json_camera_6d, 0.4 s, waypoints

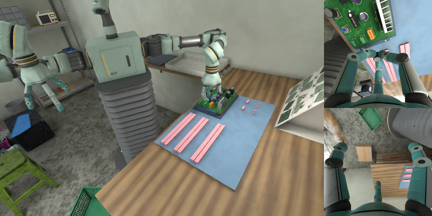R -430 -28 640, 12 80 59, 95 -26 16, 142, tips 0 -82 147, 71 41 147, -71 41 147. L 257 -56 867, 12 80 59, 85 22 -47, 11, tips 0 9 145, 10 -7 145, -17 -7 147. Base. Camera 624, -12 -80 -59
{"right": {"position": [-0.430, -0.028, 0.640], "rotation": [-0.280, -0.548, 0.788, 0.953, -0.259, 0.159], "gripper": 0.142, "thumb": [0.000, -0.082, 0.147], "index": [0.071, 0.041, 0.147], "middle": [-0.071, 0.041, 0.147]}, "left": {"position": [0.257, -0.056, 0.867], "rotation": [0.505, -0.558, 0.658, 0.855, 0.217, -0.471], "gripper": 0.011, "thumb": [0.000, 0.009, 0.145], "index": [0.010, -0.007, 0.145], "middle": [-0.017, -0.007, 0.147]}, "base": [0.000, 0.000, 0.000]}

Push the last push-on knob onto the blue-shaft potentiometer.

{"right": {"position": [-0.430, -0.029, 0.640], "rotation": [-0.280, -0.547, 0.789, 0.953, -0.258, 0.159], "gripper": 0.142, "thumb": [0.000, -0.082, 0.147], "index": [0.071, 0.041, 0.147], "middle": [-0.071, 0.041, 0.147]}, "left": {"position": [0.250, -0.109, 0.955], "rotation": [0.504, -0.561, 0.657, 0.856, 0.223, -0.466], "gripper": 0.000, "thumb": [-0.001, -0.001, 0.139], "index": [-0.008, -0.003, 0.135], "middle": [0.008, 0.004, 0.131]}, "base": [0.000, 0.000, 0.000]}
